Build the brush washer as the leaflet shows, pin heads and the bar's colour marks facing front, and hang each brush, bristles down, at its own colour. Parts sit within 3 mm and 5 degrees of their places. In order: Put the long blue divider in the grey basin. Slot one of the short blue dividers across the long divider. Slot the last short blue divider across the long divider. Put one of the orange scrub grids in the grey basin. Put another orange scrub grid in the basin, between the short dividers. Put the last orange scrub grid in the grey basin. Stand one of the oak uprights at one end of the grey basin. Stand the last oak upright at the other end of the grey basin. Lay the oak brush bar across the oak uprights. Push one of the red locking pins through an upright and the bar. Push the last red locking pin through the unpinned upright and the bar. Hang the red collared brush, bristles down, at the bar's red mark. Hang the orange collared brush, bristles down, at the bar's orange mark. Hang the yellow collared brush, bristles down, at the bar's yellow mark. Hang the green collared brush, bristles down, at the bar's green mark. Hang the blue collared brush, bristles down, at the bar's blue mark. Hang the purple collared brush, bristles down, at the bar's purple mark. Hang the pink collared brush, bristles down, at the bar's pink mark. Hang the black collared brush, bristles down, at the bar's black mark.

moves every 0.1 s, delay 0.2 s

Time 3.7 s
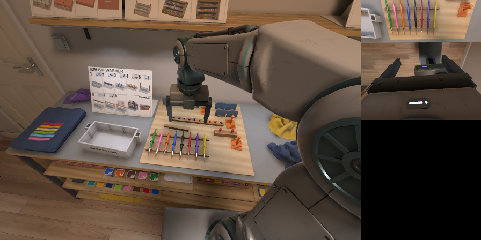C546 R505597348500600500600500495110e536518268

R500480500e500477501
R500487500e500480502
R500494500e500488501
hold
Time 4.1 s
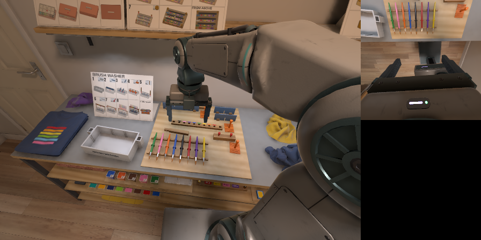C546 R505597348500600500600500495110e536518268

hold
hold
hold
hold
B498500505
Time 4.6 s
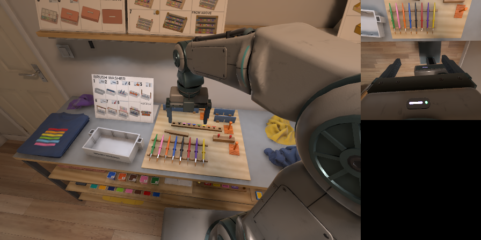C546 R505599348500600500600500495110e536518268

B492500515
B485500530
B478499544
R499499498 B473499556
B467498565
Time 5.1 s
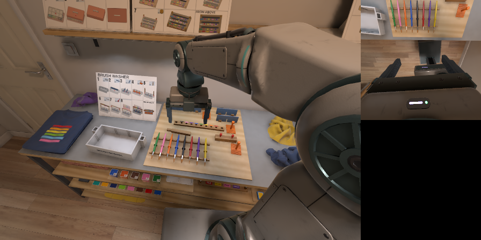C546 R505599347500600500600500495110e536518267

B463498572
B460497579
R500499499 B459497583
R500500500 B458496585
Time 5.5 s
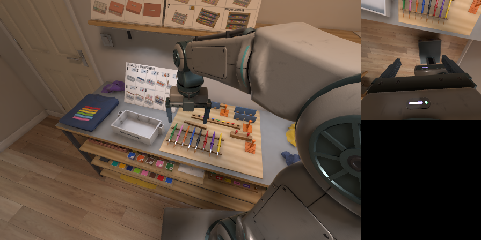C546 R504599347500600500600500495110e536518268

B458497582
B459497579
B462497572
B466497567
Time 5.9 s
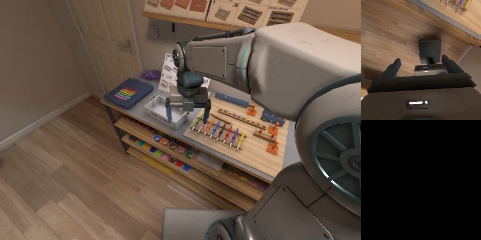C546 R504599347500600500600500495110e536518266

B472498555
R501500501 B478499542
B484499529
B490499518
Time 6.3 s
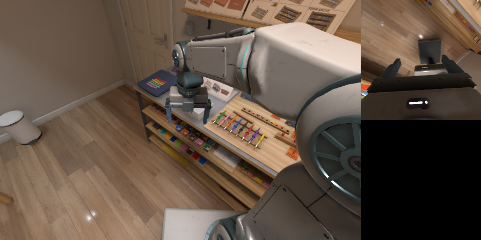C546 R504598348500600500600500495110e536518269

R501500501 B498499511
B506499515
B514500532
B521500552
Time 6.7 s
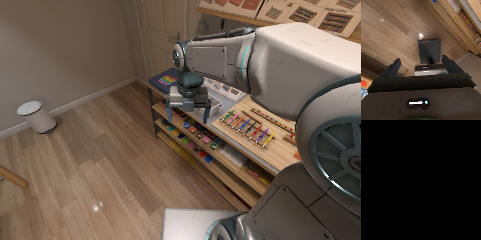C546 R504598348500600500600500495110e536518269

B526501568
R499500500 B529501574
B530502578
B529502573
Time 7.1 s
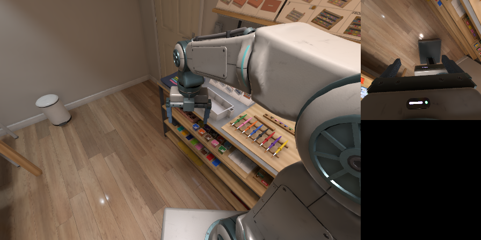C546 R505598348500600500600500495110e536518270

B525501564
B518501548
B511500529
B505500509
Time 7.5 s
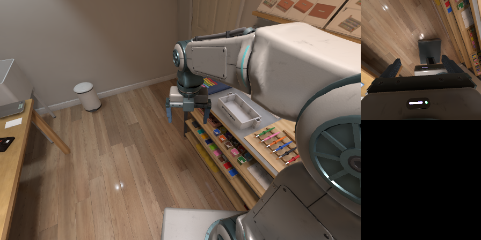C546 R504599347500600500600500495110e536518268

R501499500 B505500488
B510500470
R502500501 B517499454
R502501502 B523499441
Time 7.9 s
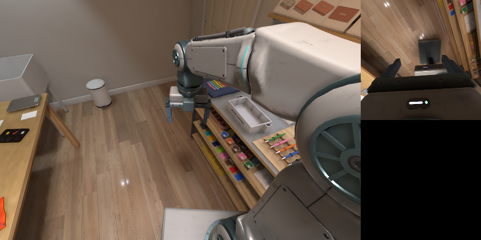C546 R504598348500600500600500495110e536518268

B527499433
B530498428
B531498423
B531498422
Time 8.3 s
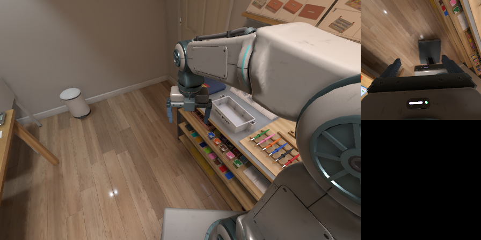C546 R505598348500600500600500495110e536518268

B530498426
B528498432
B524499442
B518499455
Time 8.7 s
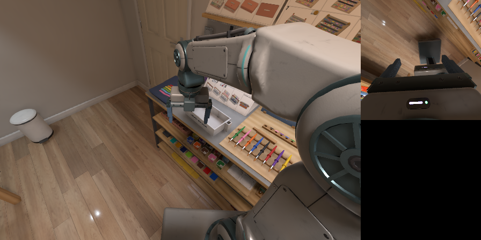C546 R505598348500600500600500495110e536518268

B512500470
B506500484
R499500499
hold
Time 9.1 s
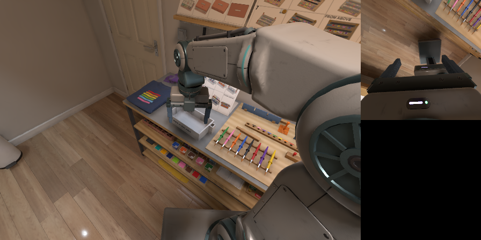C546 R505599348500600500600500495110e536518268

hold
hold
hold
B502500495
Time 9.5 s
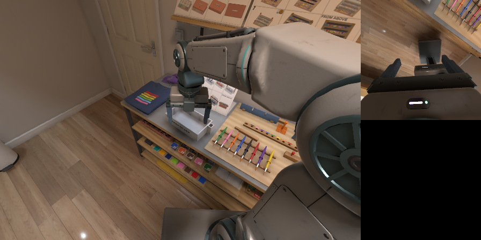C546 R505598348500600500600500495110e536518268

B507500484
B514500468
B520499453
B525499441
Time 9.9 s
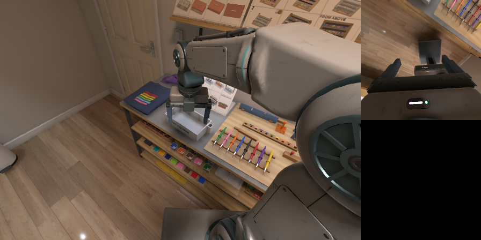C546 R505598348500600500600500495110e536518269

R502500501 B529498433
B532498426
B534498421
B535497420
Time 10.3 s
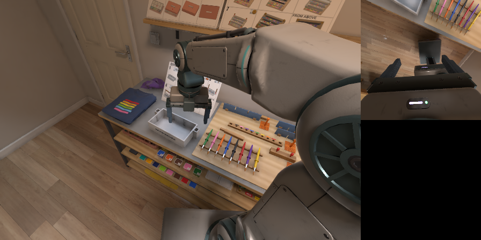C546 R505598348500600500600500495110e536518268

B534497421
B532498424
B529498433
B526498442
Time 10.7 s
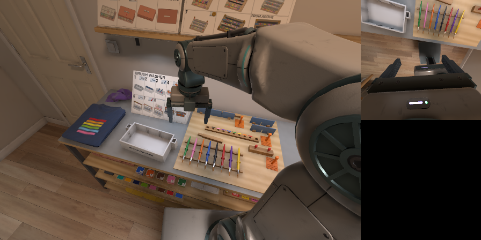C546 R505599348500600500600500495110e536518268

B521499452
B515499467
R499500498 B508499481
hold
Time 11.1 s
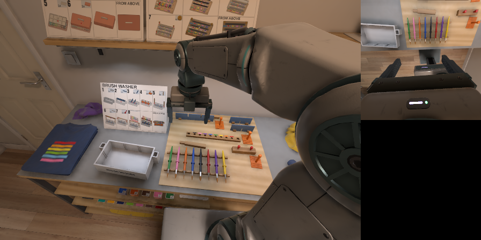C546 R505599348500600500600500495110e536518268

hold
R499499499
hold
hold
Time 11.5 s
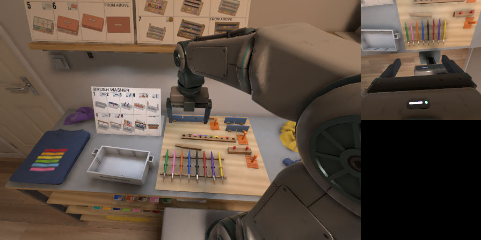C546 R505599348500600500600500495110e536518268

hold
R502507508500494501500 B500500500
R504516517500488502500
R506524527500483503500
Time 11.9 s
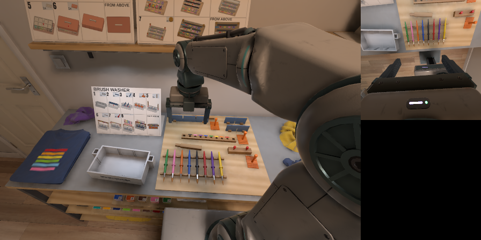C546 R505599348500600500600500496110e536518268

R507526531501481503495
R507528533502480503500
R506528534502480503494
R506529535502479504500
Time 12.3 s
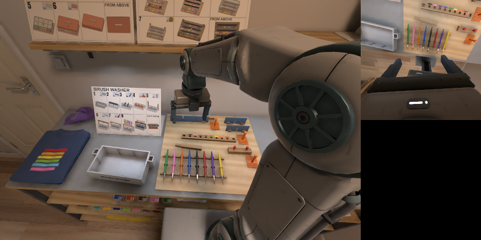C546 R507606356496600500599504516106e534519277

R506530536502479504493
R506531538502480503500
R505532539503480503493
R504533540503480503500
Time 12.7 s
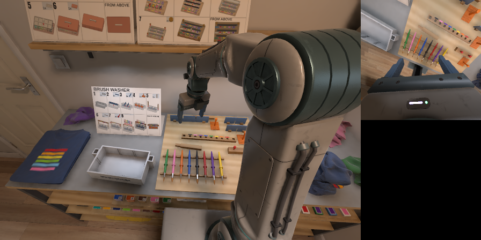C546 R509620372491600500588508547093e533522293

R505533541503480503490
R505534543504480503500
R504535544504480504490
R504535545504480504500
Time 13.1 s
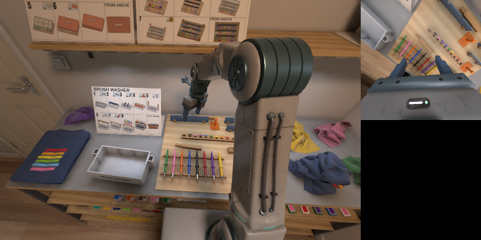C546 R511633389487599500571509569076e533530311

R504535545504480503488
R503536547504480503500
R503537547505480503487
R502537548505481503500
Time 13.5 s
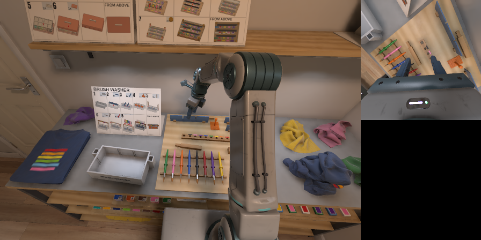C546 R512645404482598501552509585054e537543329

R503536548505481503487
R501535547505482503500
R501534546505483503494
R501528538505487502500
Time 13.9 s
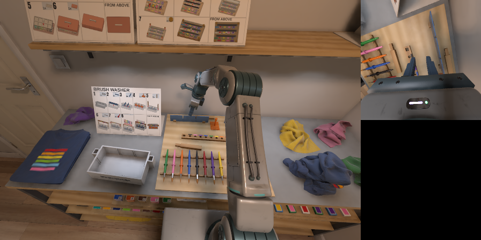C546 R513660423478597501527505596028e541563346

R501520528504490502500
R500510515
hold
hold
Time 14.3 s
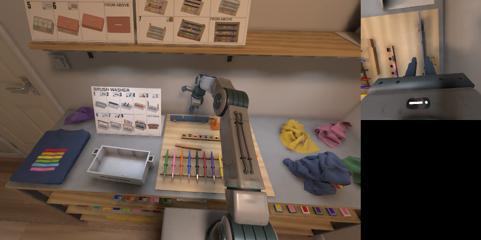C546 R514672439474596501506500600022e542585356

hold
hold
R499512501
R498523501
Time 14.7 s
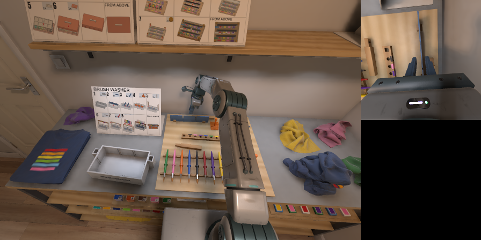C546 R514672440474596502506500600022e541587357

R497530501
R498526501
R499523499
R500519500
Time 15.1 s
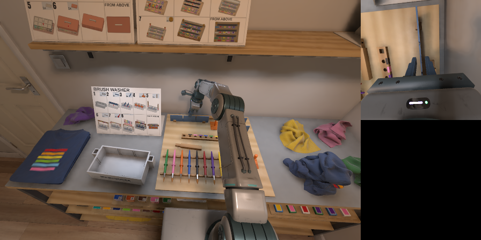C546 R513681440473596502506500600022e541592358

R500512500
hold
hold
R500500500500500500478
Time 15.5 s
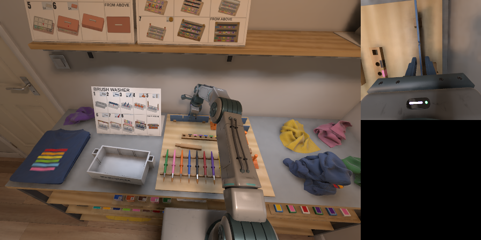C546 R513688440473596502506500600022e541597359

hold
hold
hold
hold
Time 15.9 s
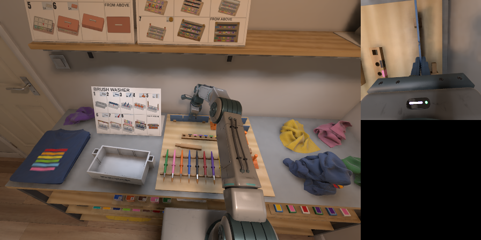C546 R513688441473596502506500600003e541597359

hold
R500485498
R499471495
R496461483500500500500
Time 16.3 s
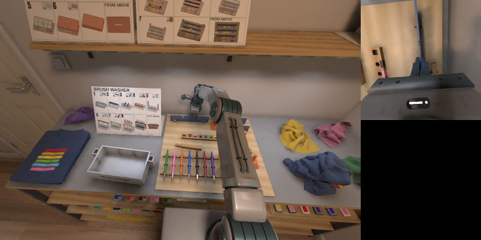C546 R513687440474596502506500600003e541597359

R493465468
R490469457499501500500
R489474451
R487478449
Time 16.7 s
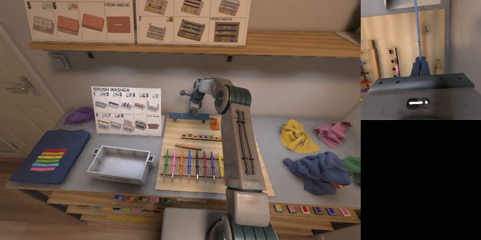C546 R511674432474596502506499600003e542581354

R486480449500500500500
R483482450
R477485451500501500500e488464472
R469489455499501500500
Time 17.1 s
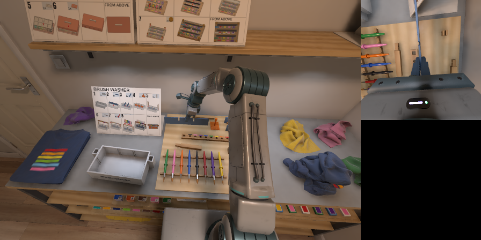C546 R506665412474596503507499600003e543560343

R463492458499501500500
R459496462
R457498464500501500500
R455500467
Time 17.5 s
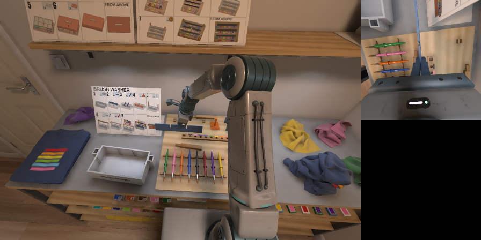C546 R495661396474597503509500600003e537547333

R453501469500501500500
R452503471
R451504472499501501500
R451505473
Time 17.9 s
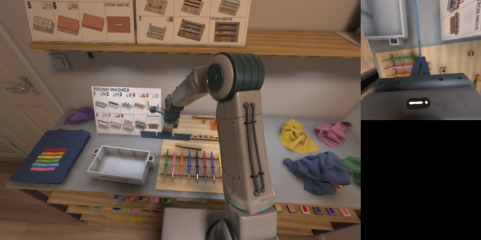C546 R478661382474597503510500599003e527543328

R451506475500501500500
R450506476500501500500
R448506477500502500500
R449507478
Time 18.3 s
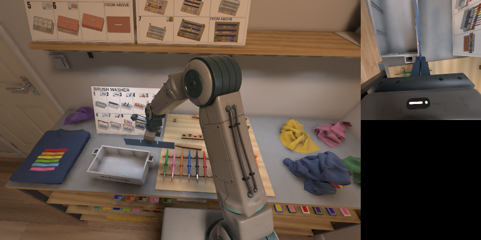C546 R455663370474597503511500599003e515543325

R449508478
R450508479501501501500
R451507480
R460506484500501500500e469511488
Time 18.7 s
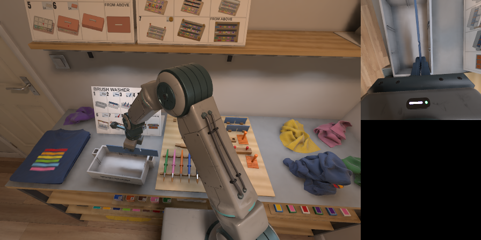C546 R437666362474597503513501599003e501547322

R472505489500501500500
R486503495
R496500498
hold
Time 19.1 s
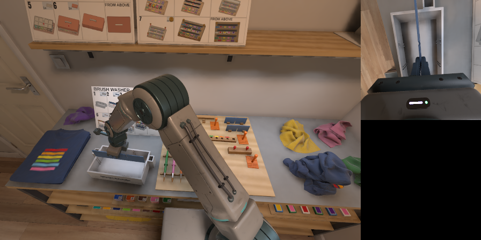C546 R420669355474596504515500599003e489551318

hold
hold
R501502500
R501504500
R501506500
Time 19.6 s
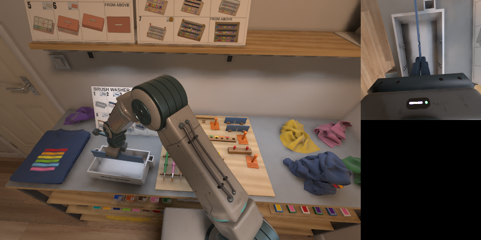C546 R420669355474596504515500599003e488551317

R500506500
R500506499
R500506500
hold
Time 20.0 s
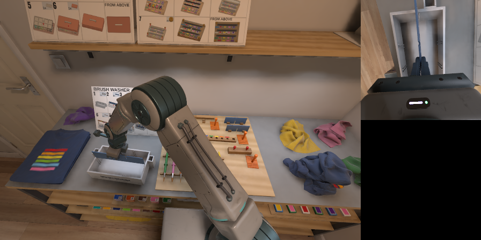C546 R420671355474596504515500599003e487552318

hold
hold
hold
hold
R500508500
